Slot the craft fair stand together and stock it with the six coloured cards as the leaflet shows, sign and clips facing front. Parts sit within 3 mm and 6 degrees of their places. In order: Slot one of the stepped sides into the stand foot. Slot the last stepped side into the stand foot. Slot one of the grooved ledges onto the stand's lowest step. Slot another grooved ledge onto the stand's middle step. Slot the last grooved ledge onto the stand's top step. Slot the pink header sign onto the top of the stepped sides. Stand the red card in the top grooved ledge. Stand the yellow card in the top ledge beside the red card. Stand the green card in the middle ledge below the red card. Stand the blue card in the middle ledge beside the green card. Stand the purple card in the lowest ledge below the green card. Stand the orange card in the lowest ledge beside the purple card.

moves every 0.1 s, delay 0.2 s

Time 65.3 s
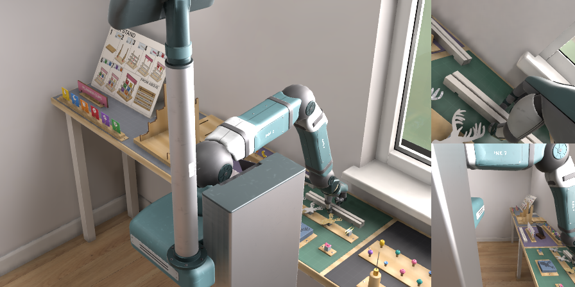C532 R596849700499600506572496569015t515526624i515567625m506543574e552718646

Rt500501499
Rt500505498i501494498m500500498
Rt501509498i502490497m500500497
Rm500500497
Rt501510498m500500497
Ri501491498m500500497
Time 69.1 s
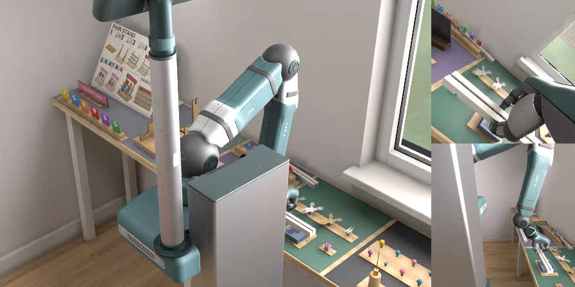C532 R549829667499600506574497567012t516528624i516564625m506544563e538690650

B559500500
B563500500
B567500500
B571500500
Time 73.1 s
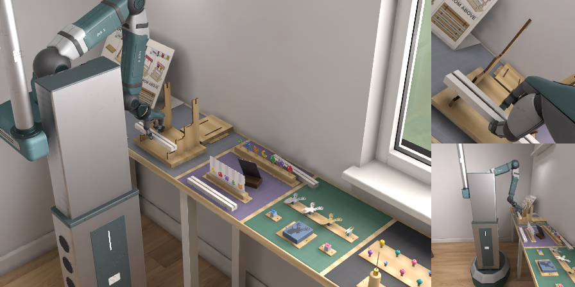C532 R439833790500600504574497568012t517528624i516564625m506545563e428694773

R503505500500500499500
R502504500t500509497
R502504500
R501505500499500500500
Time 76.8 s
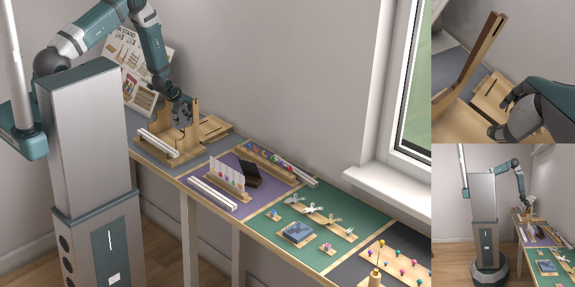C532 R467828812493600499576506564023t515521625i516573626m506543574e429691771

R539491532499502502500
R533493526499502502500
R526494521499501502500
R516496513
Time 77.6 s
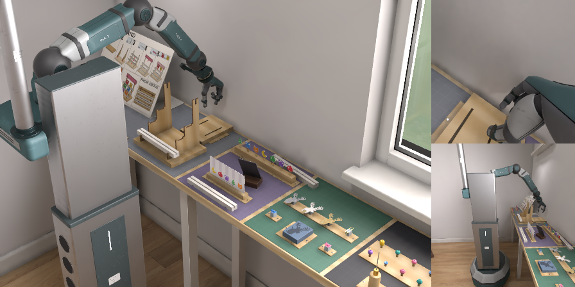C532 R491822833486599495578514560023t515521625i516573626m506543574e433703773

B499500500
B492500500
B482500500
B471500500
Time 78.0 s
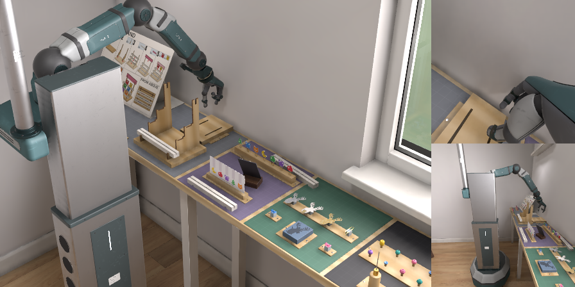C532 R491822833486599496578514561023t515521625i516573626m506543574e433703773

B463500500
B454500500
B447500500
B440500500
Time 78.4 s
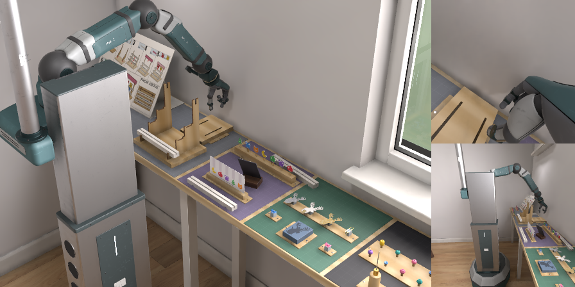C532 R500822823486599496578514561023t515521625i516573626m506543574e443703762

B435500500
B430500500
B429500500
B427500500
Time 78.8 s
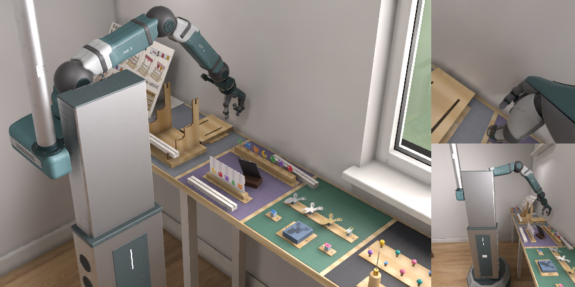C532 R517822805486599496578514561023t515521625i516573626m506543574e461703742

B427500500
B429500500
B432500500
B437500500
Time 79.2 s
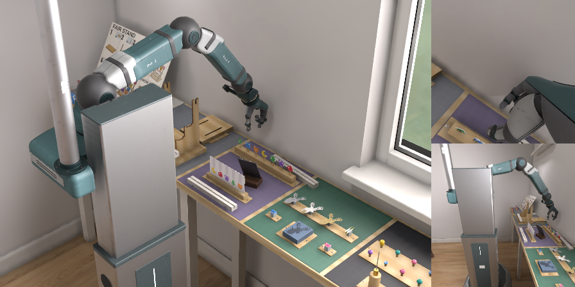C532 R535822785486599496578514561023t515521625i516573626m506543574e476703726

B442500500
B449500500
B456500500
B465500500
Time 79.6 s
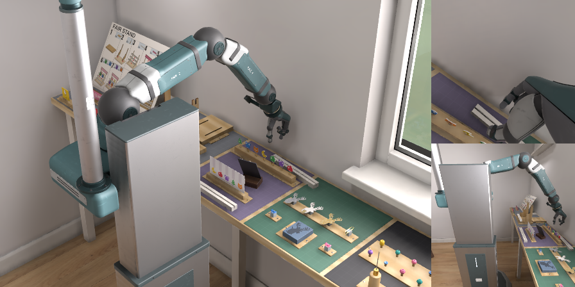C532 R554822763486599496578514561023t515521625i516573626m506543574e497703702

B474500500
B484500500
hold
hold
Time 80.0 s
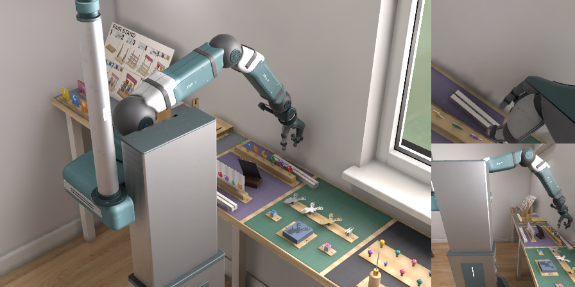C532 R563822754486599496578514561023t515521625i516573626m506543574e504703695

hold
hold
hold
R505510505t500502500i500498500
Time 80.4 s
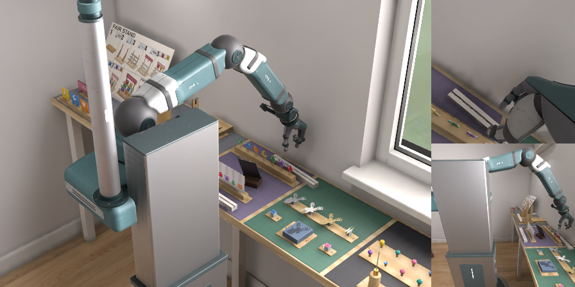C532 R564822753486599496578514561023t515521625i516573626m506543574e505703694

R509521510t500506499i500494499m500500499
R509534508t500501500i500499500m500500501
R505538503i499500500
R501535500500499499500m500500501
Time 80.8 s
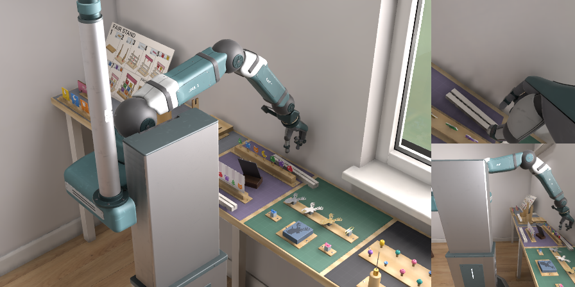C532 R566828756486599495578514561018t515524624i516570625m506543574e507713695

R499526500
R500514500
hold
hold
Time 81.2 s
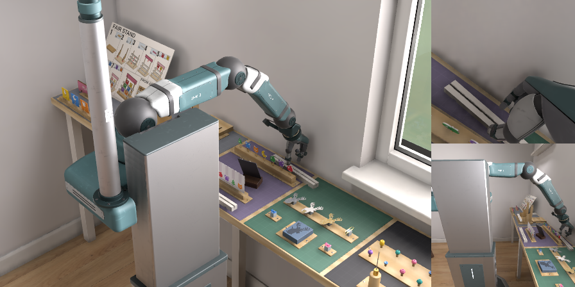C532 R567840756486599495578514561020t515522625i515571625m506543575e507722696

hold
R500507499
R501514499500501501500
R501515499
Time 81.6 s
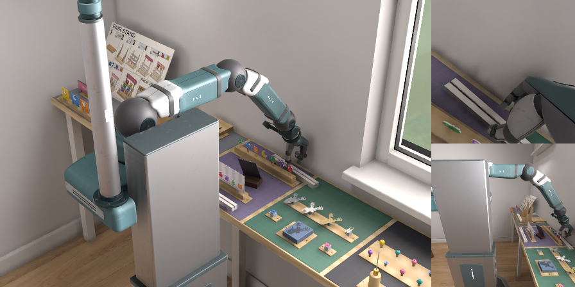C532 R567841756487599495578513561021t515522625i515571625m506543575e508723696

R500511500
R499509500
R500509500
R500506500
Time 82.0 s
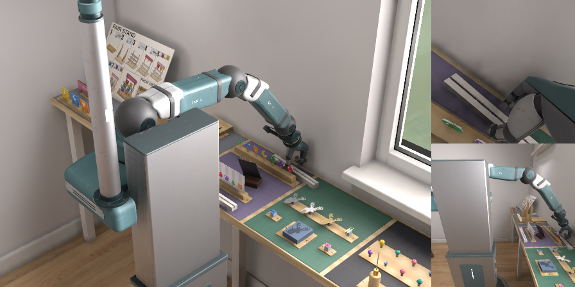C532 R567846756486599495578514560021t515522625i515571625m506543575e508728695

hold
hold
Rt500506500i500495500
hold
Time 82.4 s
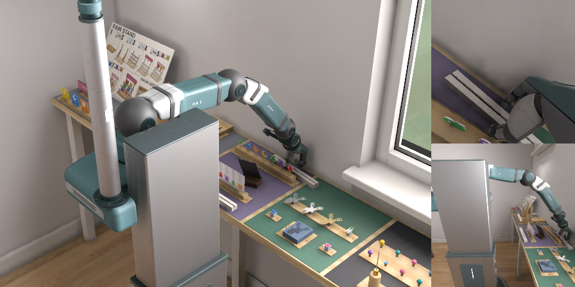C532 R567849756486599495578514561021t515522625i515571625m506543575e508731695

Rt500506500i500494500
Rt500505500i500494500
Rt500501500i500499500
Rt500504499i501495499m500501499
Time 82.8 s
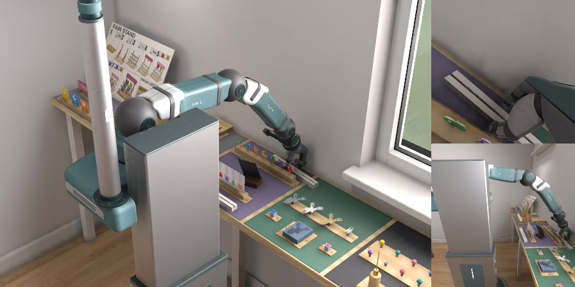C532 R567849756486599495578514561013t515528625i515567626m506543575e508731695

Rt500508497i501492497m500500497
Rt501511497i502489497
Rm500500497
Rt501511497m500500497
R500498500m500500497
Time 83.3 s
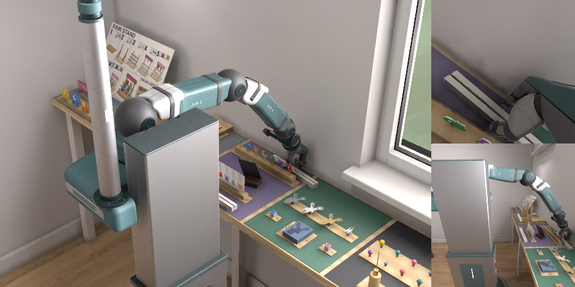C532 R567849756486599495578514561011t515529624i515565625m506543572e508731695

R500491500m500500497
R499482499
R496470497i501489497m500500497
R492460494
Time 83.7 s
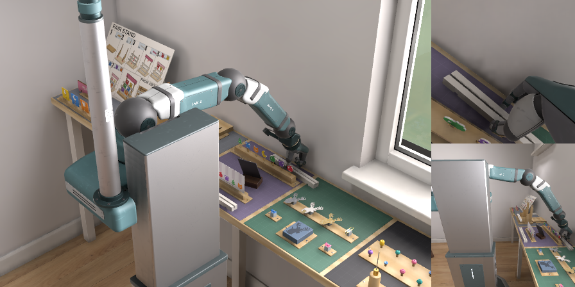C532 R567848756486599495578514561011t515529624i516566625m507543569e508730695

R488451492500499500500m500500497
R485447490
R484444490
R484443490m500501498
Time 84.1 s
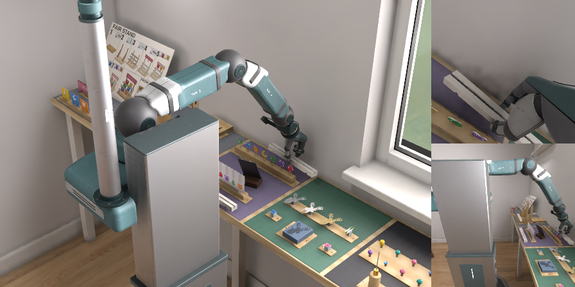C532 R564833753486599496578513561011t515529624i515566625m507544566e507712695

R484443490
R484444489
R484444489499499501500
R484443490
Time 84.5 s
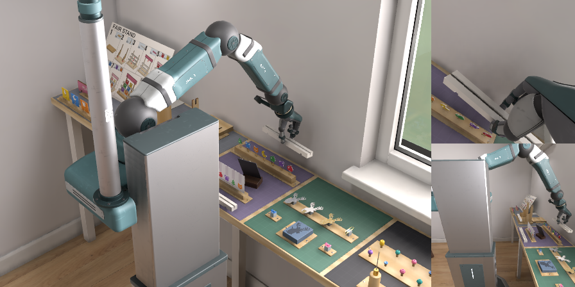C532 R557807749487599496578513561011t515529624i515566625m507544563e499684689

R484443490
R483445489
R476456484500499500500
R469472480
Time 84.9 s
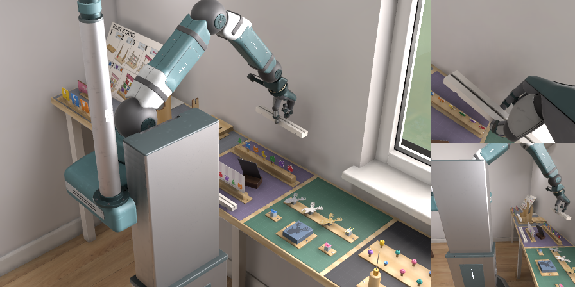C532 R551787745486599495577513562011t515529624i515566625m507545563e492670682

R464500477499498501500
R464523476499498501500
R466535478
R470533481500499501500
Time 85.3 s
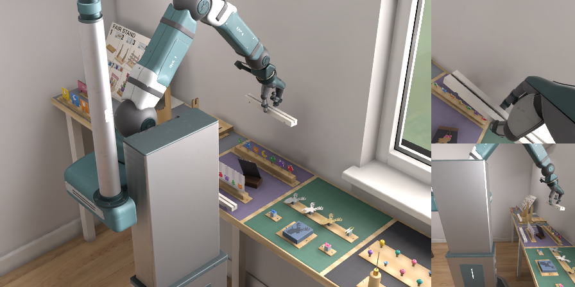C532 R538777735487599495576513563011t515529624i515566625m507545563e481658674

R476527484
R482520488499499500500
R490511494
R496504498
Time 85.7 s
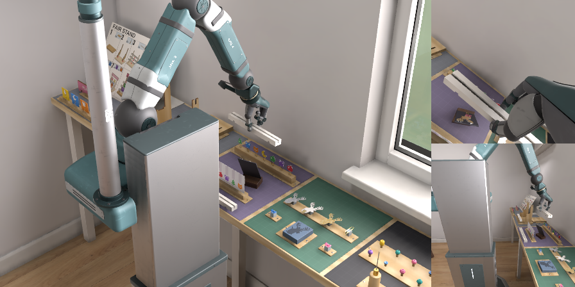C532 R528788728486599495575514564011t515529624i515566625m507545563e482659675

R499500500500500500500
hold
hold
hold
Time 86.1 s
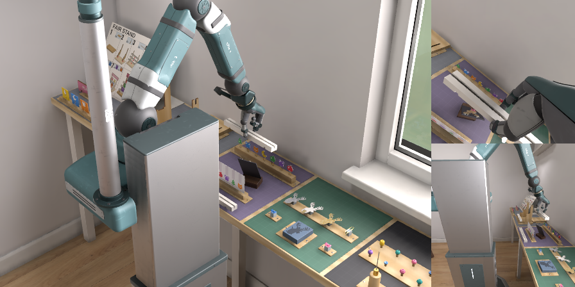C532 R525791726486599494575514565011t515529624i515566625m507545563e482659676

B502500500
B509500500
B519500500
B529500500
B538500500
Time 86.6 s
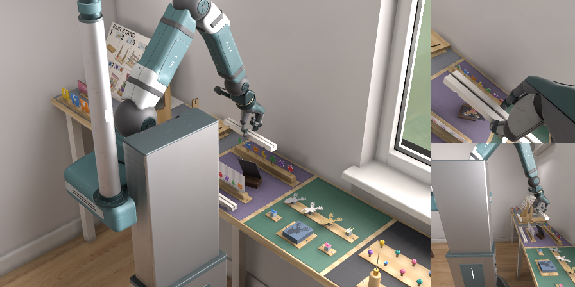C532 R524791727486599494575514565011t515529624i515566625m507545563e481659677

B547500500
B554500500
B561500500
B566500500
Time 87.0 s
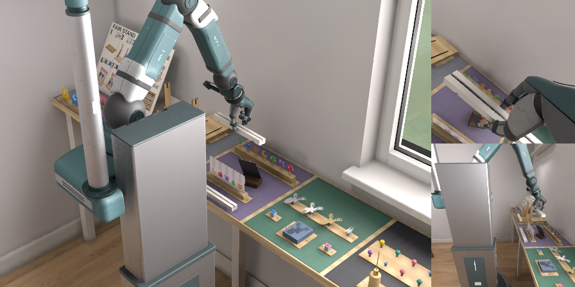C532 R514791738486599494575514565011t515529624i515566625m507545563e471659688

B570500500
Rt501509498 B572500500
B573500500
B572500500
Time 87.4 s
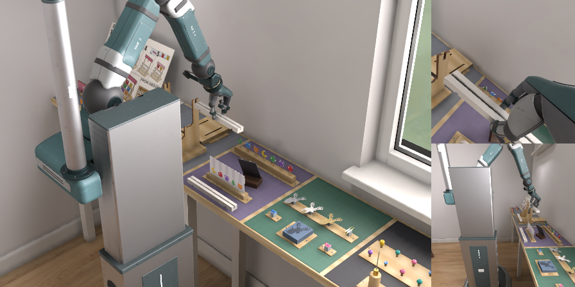C532 R496791758486599494575514565011t515529624i515566625m507545563e453659708

B570500500
B567500499
B562500499
B556500500
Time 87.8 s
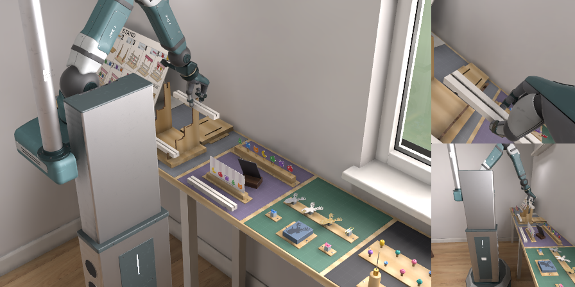C532 R476791780486599494575514565011t516529624i515566625m507545563e433659729

B548500500
B540500500
B531500500
B522500500
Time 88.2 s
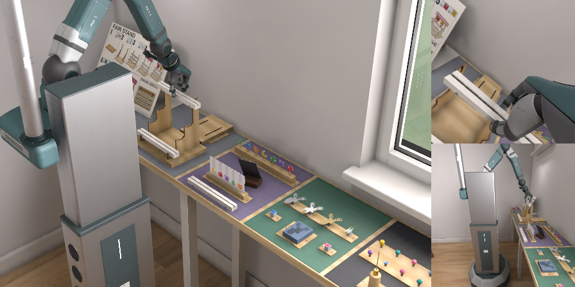C532 R459791799486599494575514565011t516529624i515566625m507545563e415659750

B511500500
hold
hold
R496510494 B500500500
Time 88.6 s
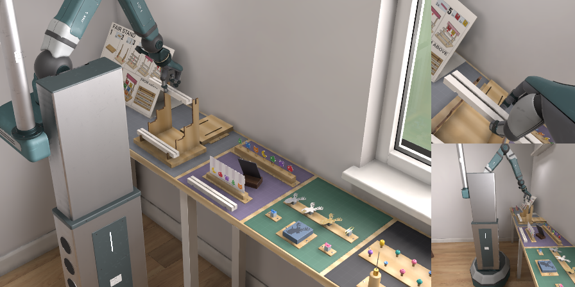C532 R454791805486599494575514565011t516529624i515566625m507545563e411659754

R489521490500500499500
R484532485501499499500
R484538483501499498500
R488543485501499498500
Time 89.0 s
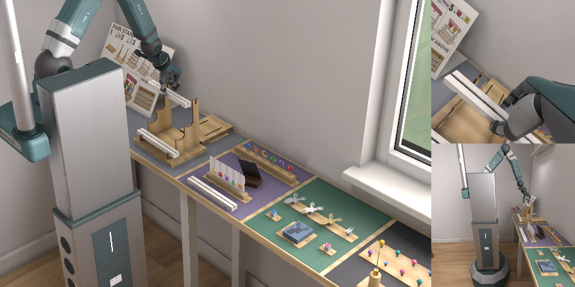C532 R452795802486599495575514565011t516529624i515566625m507545563e412661755

R492544491
R498541497501500499500
R502535500501500499500
R504526501501500499500
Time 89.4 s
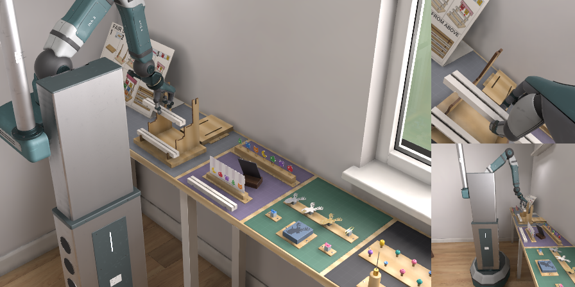C532 R447812797489599496574511566011t516529624i515565625m507545563e420671762

R503517501501500499500
R501509501
hold
hold
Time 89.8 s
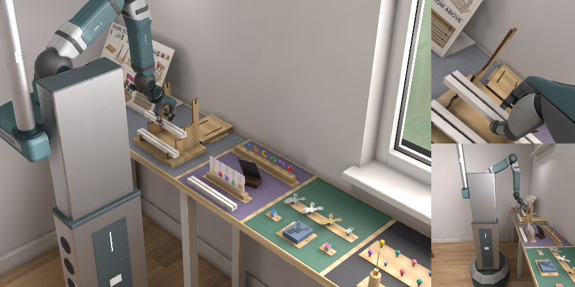C532 R448824797490599497574510566011t516529624i515565625m507545563e425682768

hold
R501501499
R502503499
R502504499
R501505499
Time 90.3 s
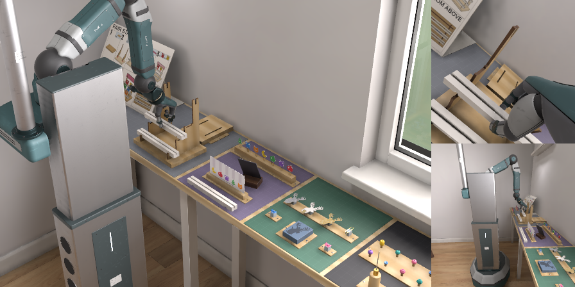C532 R449825797490599497575509566011t516529624i515565625m507545563e426683768

R500505500
R500505500
R500505500
R500505500
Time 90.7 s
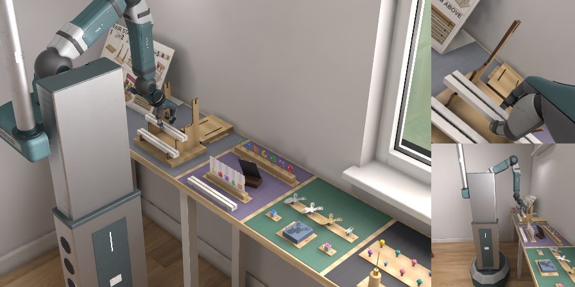C532 R449827797491599497575509566011t516529624i515565625m507545563e427685769

R500505500
R500505499
R499504499
hold
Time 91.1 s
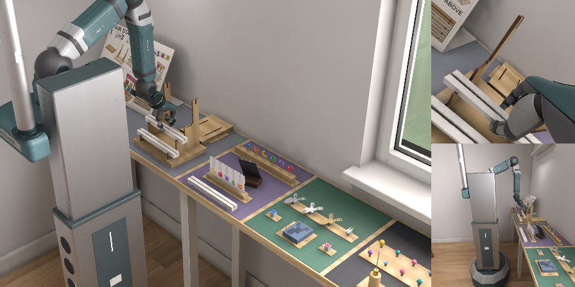C532 R449829797491600497575509566011t516529624i515565625m507545563e427687769

hold
hold
R500502499t501505499i501494499
Rt500499500i500499500
Rt500498500i500502500
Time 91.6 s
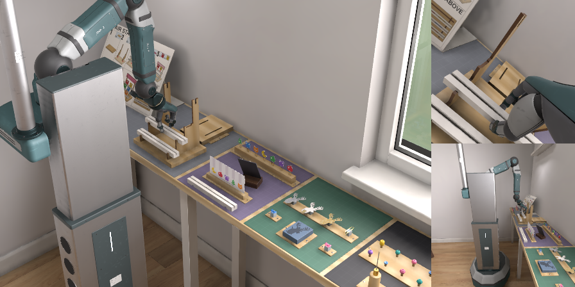C532 R449830797491600497575509566012t516529624i515566625m507545563e428687770

Rt500496500i500504500
Rt500493500i500506500m500499503
Ri500506500m500499506
Ri500503500
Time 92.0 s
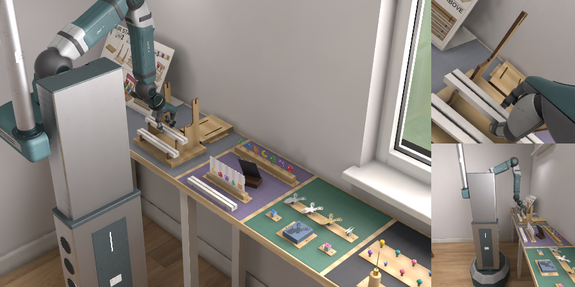C532 R449830797491599497575509566016t516526624i515569626m507545563e428688770

Rm500500506
R500496500m500500506
R500489500
R496482497500499499500
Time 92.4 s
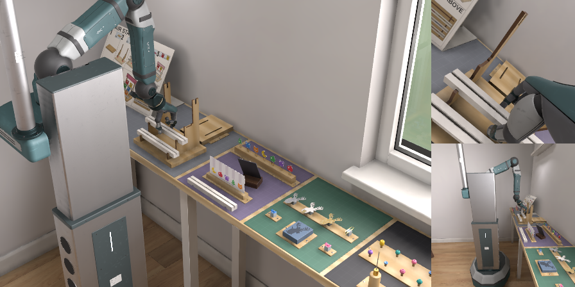C532 R449830797491600497575509566023t515521624i515573626m507543570e428688770

R489479491501499499500
R481485484502500498500
R473500478504500497500
R472512478504500496500
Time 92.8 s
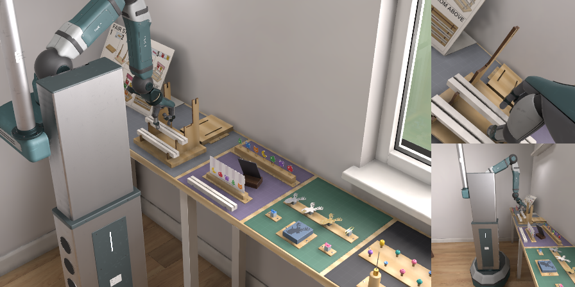C532 R446823794492600498574508567023t515521624i515573626m507543574e425682768

R477517482504499497500
R486514489502500498500
R493508495501500499500
hold
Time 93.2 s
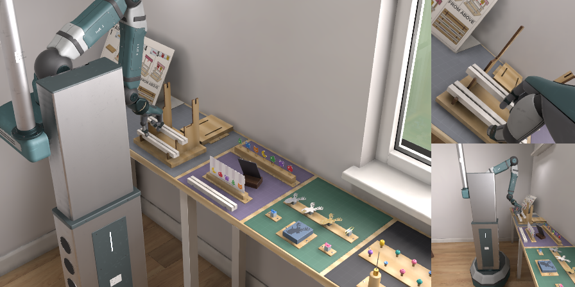C532 R436828786497600503574500567023t515521624i515573626m507543574e427688771

R500500500
hold
B498500500
B490500500
B479500500
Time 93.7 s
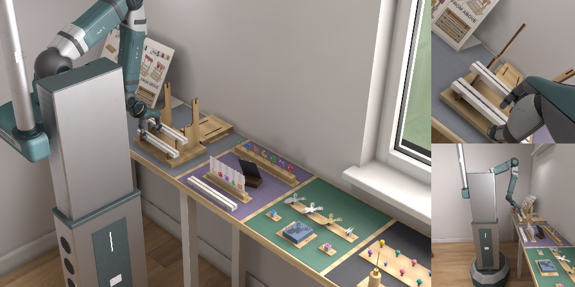C532 R436828786497600504574500567023t515521624i515573626m507543574e427689771

B467500500
B457500500
B447500499
B440500499
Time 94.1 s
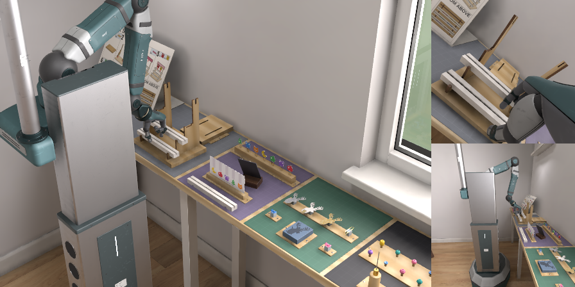C532 R442828778497600504574500567023t515521624i515573626m507543574e432689765

B434500499
B431500500
B430500500
B430500500
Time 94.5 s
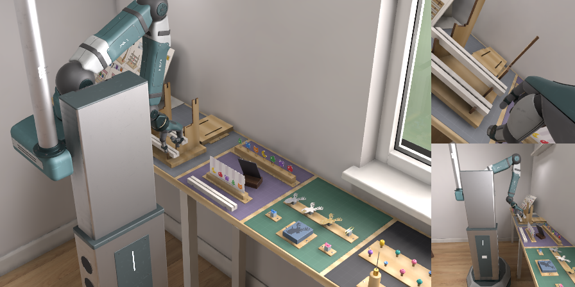C532 R459828760497600504574500567023t515521624i515573626m507543574e449689748

B432500499
B436500499
B443500499
B451500500
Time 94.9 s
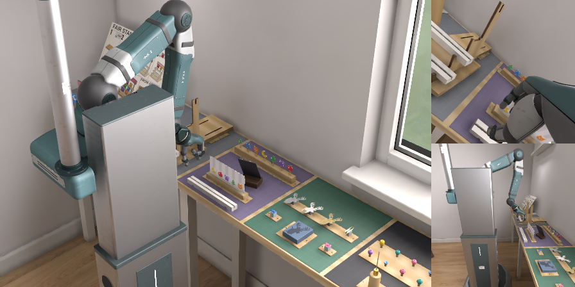C532 R481828736497600504574500567023t515521624i515573626m507543574e472689722

B460500500
B471500500
B482500500
hold
